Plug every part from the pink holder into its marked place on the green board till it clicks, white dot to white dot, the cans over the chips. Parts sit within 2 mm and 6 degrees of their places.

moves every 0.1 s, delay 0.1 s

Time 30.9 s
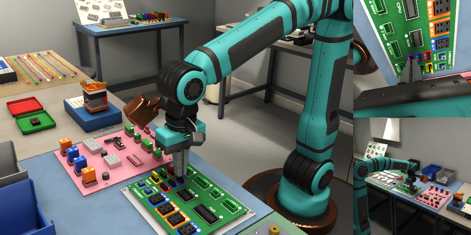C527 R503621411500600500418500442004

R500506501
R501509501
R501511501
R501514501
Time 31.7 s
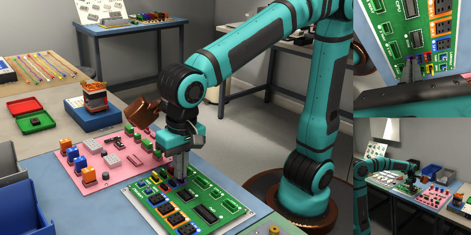C527 R503623412499600500418499442004

R501510501
R501505501
R501501501
R501498501
R501497501
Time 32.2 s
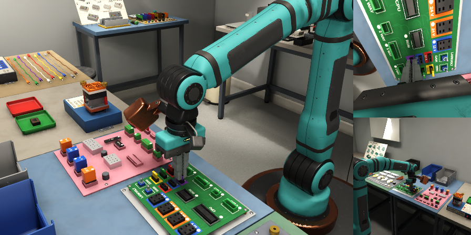C527 R503624412500600500418500442004

hold
hold
R501497501500500500510
hold
hold
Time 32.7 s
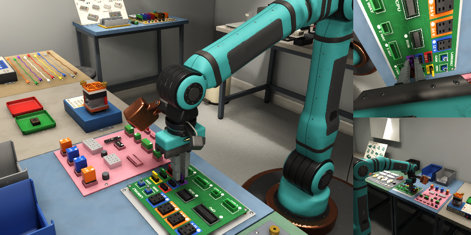C527 R503623412500600500418500442014

hold
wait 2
R500497500
R500492500
R500487502500498500500
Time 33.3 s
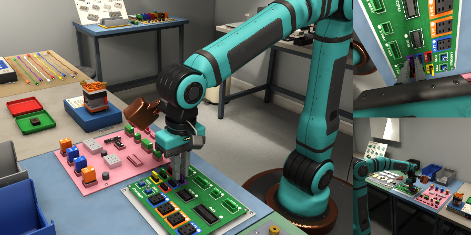C527 R503623412500600500418500442014

R498485508500491500500
R495487515500480500500
R490492526500465500500
R487496535500451500500
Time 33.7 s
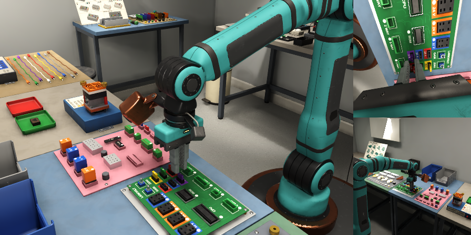C527 R502619414500600500426500433014

R485498543500443500500
R484499545500439500500
R483499546500438500500
R482499546500437500500
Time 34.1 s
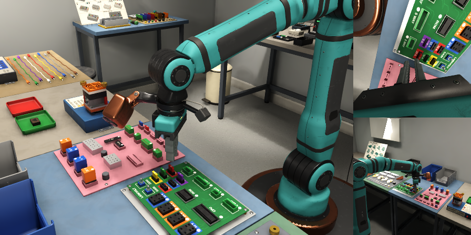C527 R497619427500600500479500402014

R482499546500437500500
R483499546500437500500
R483499546500438500500
R483499546500438500500
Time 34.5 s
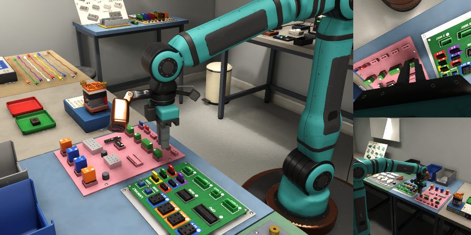C527 R491619442500600500548500412014

R483499545500438500500
R483499545500437500500
R483498545500437500500
R483498545500437500500
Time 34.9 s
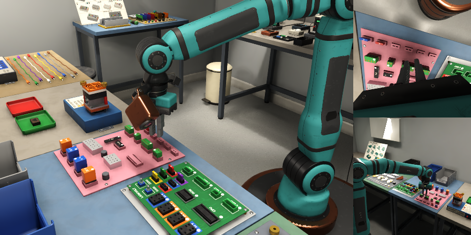C527 R485619456500600500593500464014

R483499545501438500500
R484501542501442500500
R485503538501447500500
R489505529501460500500
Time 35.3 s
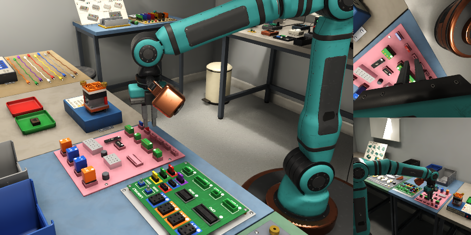C527 R480619471500600500595500531014

R494507518501475500500
R498506508501488500500
R500505503
hold
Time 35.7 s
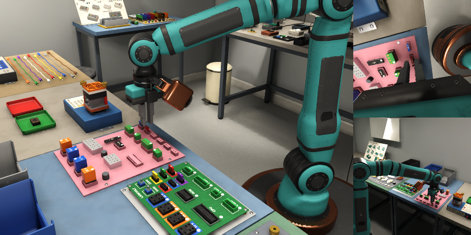C527 R477621477500600500582500557014

hold
hold
R501501500
R501504500
R501507500
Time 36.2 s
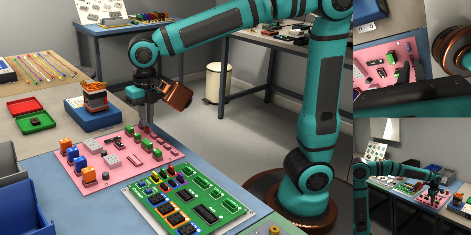C527 R477622477500600500582500558014

R501509500
R501508500
R501506500
hold
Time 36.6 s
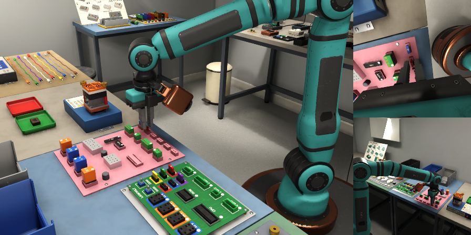C527 R477625477500600501582500558014

hold
hold
R501499500500500500486
hold
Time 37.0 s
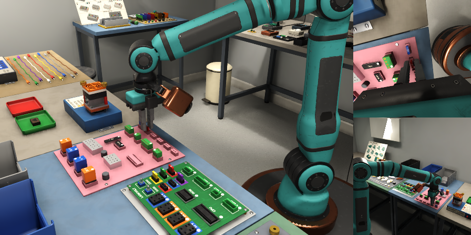C527 R477626477500600501582500558014

hold
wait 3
R501490499
R502481496
R504472485
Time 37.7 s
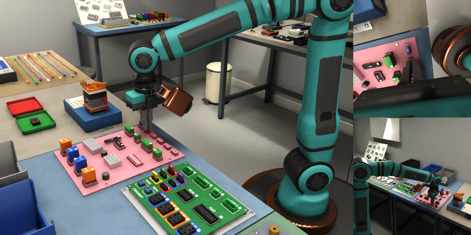C527 R477625477500600501582499558004

R508470471
R512477450
R516487433
R518495421
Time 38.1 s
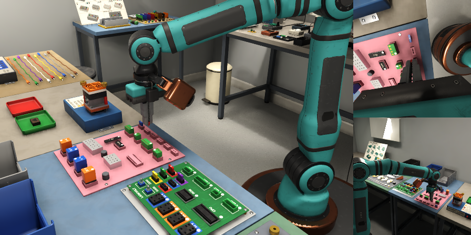C527 R479617470500600501582499558004

R519498417
R520499416
R520499415
R521500415
